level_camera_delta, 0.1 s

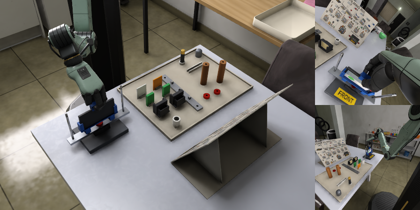R -223 847 845, -1 100 0, 66 0 -75, 15, tips 20 39 149, 31 74 150, 9 73 150, -14 51 67. Base. Camera 1778, 0 71 70, 100 -1 0

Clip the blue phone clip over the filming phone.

R500506500500500500486t501513497i499494498m500493497r500499501 B500500500
